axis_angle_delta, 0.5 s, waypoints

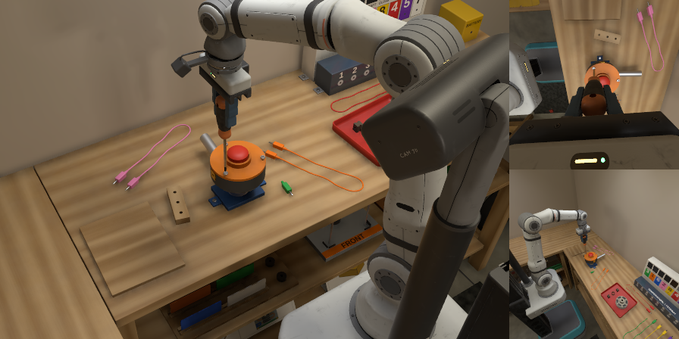R 481 122 1126, 1 0 -100, 100 3 1, 31. Base. Camera -334 593 1920, 59 -39 -71, -53 -84 2

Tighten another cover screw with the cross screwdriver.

position: 0.1 0.0 0.0; rotation: -0.01 0.00 1.00 66.7; gripper: 2.2
base: 0.0 0.0 0.0
